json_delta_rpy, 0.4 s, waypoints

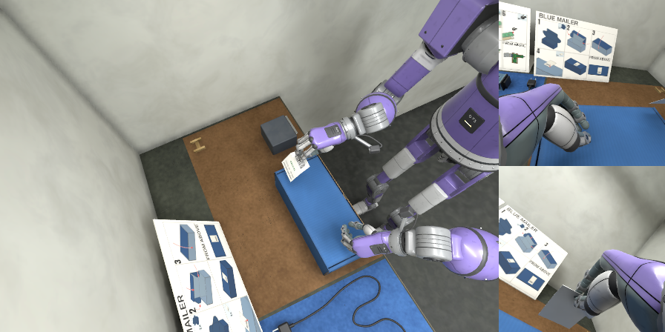R 502 -133 267, 59 -15 -80, 80 -7 60, 0, tips 15 41 124, 21 51 125, 4 53 124, -12 47 120. L 472 99 189, -5 -68 -73, -97 -13 18, 5, tips 15 -37 124, 21 -57 125, 4 -58 125, -12 -58 121. Base. Camera 745 205 1020, -10 -45 -89, -91 40 -10

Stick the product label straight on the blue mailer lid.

{"right": {"position": {"x": -6.2, "y": 92.6, "z": -26.7}, "rotation": {"roll": 0.7, "pitch": -24.2, "yaw": 5.3}, "thumb": {"thumb_x": 1.1, "thumb_y": 9.5, "thumb_z": -3.2}, "index": {"index_x": -1.0, "index_y": -7.8, "index_z": -3.4}, "middle": {"middle_x": 0.2, "middle_y": -2.9, "middle_z": -1.5}, "ring": {"ring_x": 0.1, "ring_y": 0.3, "ring_z": 0.3}}, "left": {"position": {"x": 83.1, "y": -31.1, "z": -0.5}, "rotation": {"roll": 4.2, "pitch": 9.3, "yaw": 15.1}, "grip": 0.06, "thumb": {"thumb_x": 0.1, "thumb_y": 0.3, "thumb_z": 0.1}, "index": {"index_x": -0.1, "index_y": 0.3, "index_z": 0.2}, "middle": {"middle_x": 0.0, "middle_y": 0.4, "middle_z": 0.2}, "ring": {"ring_x": 0.0, "ring_y": 0.2, "ring_z": -0.1}}, "base": {"forward": -0.1, "left": 0.0, "turn_left": 0.0}}
